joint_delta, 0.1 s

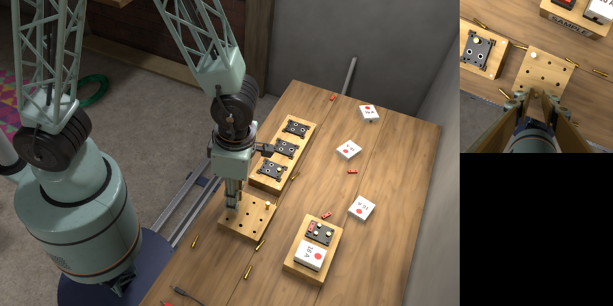R joints 72 17 141 0 22 1, 170 -435 68, 0 0 -100, -96 -28 0, 27. Torso joints 50. Base. Camera -319 -694 886, 58 32 -75, 49 -87 0

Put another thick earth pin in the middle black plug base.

R500500500500501500473
